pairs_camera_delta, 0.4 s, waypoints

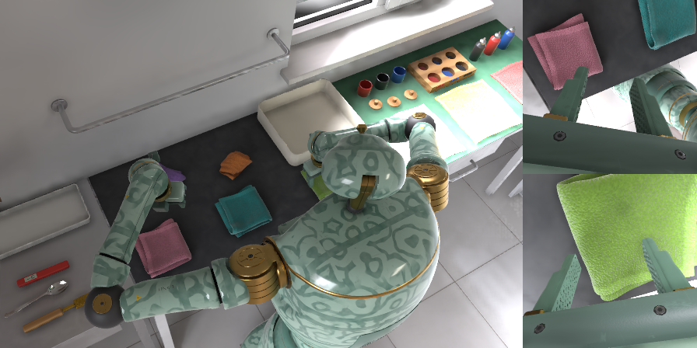R 198 16 1698, 6 50 86, 88 -44 20, 66. L -238 78 1344, 10 33 94, 99 1 -11, 45. Base. Camera 1451, 6 -56 -83

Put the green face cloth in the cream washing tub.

R: position x=-1 y=+11 z=+19 rotation rx=-0.9 ry=-1.5 rz=+0.9 | L: position x=+0 y=+0 z=+0 rotation rx=+0.0 ry=+0.0 rz=+0.1 | base forward=+0 left=+0 turn_left=+0.0
